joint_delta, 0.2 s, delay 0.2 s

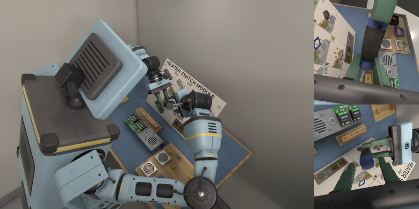R joints 124 45 -79 103 -60 68 -120, 488 -88 255, 1 67 -74, 0 74 67, 52. L joints 119 32 -85 102 111 -54 156, 488 -26 191, 0 -71 -70, -100 1 -1, 27. Torso joints 416. Base. Camera 79 -553 973, 36 53 -76, 85 -53 4

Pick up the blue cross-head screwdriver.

R482470461522457432523500 L501500501501500500501473 B500500500
